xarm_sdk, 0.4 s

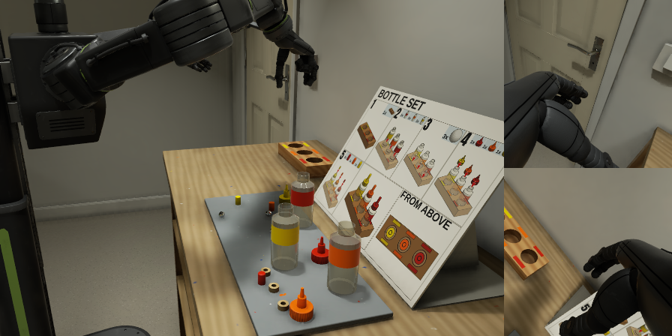R 528 -253 273, 0 0 -100, 100 3 0, 63, tips 13 1 105, 20 77 106, 5 77 105, -8 34 55, -18 33 50. L 522 332 253, 55 -57 -61, -72 -70 0, 81, tips 13 10 103, 18 -89 104, 3 -90 105, -11 -90 102, -24 -88 86. Base. Camera 3 -1088 406, 42 85 -33, 89 -45 0
right.set_servo_cartesian([527.8, -252.6, 272.5, 179.8, 0.2, 91.9])
right.set_gripper_position(666)
right.move_thumb(12.9, 0.9, 104.7)
right.move_index(19.6, 76.5, 105.5)
right.move_middle(5.2, 76.9, 105.3)
right.move_ring(-8.2, 33.5, 55.5)
right.move_little(-18.3, 32.8, 49.8)
left.set_servo_cartesian([522.1, 331.5, 253.4, -180.0, -52.2, -46.0])
left.set_gripper_position(850)
left.move_thumb(12.7, 10.4, 103.3)
left.move_index(17.7, -89.1, 104.2)
left.move_middle(3.3, -89.6, 105.2)
left.move_ring(-10.5, -90.1, 102.1)
left.move_little(-23.7, -87.9, 85.7)
base.move(0.0, 0.0, 0.0)

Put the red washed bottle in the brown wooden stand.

right.set_servo_cartesian([484.7, -345.5, 223.1, 179.8, 0.1, 94.8])
right.set_gripper_position(631)
right.move_thumb(12.9, 2.9, 104.6)
right.move_index(19.6, 75.5, 105.5)
right.move_middle(5.2, 75.9, 105.3)
right.move_ring(-8.2, 33.5, 56.1)
right.move_little(-18.2, 32.8, 49.7)
left.set_servo_cartesian([522.4, 331.0, 253.6, -179.9, -52.1, -46.0])
left.move_thumb(12.6, 10.3, 103.3)
left.move_ring(-10.6, -90.1, 102.1)
base.move(0.0, -0.1, 0.0)
